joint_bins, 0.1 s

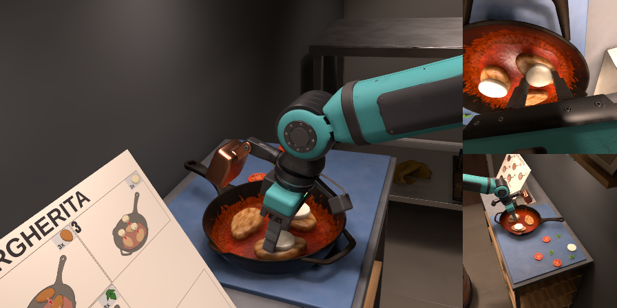R joints -15 2 108 0 54 0, 700 168 53, 27 7 -96, -25 97 0, 46. Camera 294 636 518, 66 -61 -44, -71 -70 -8

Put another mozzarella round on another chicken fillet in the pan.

128 128 128 128 129 128 146
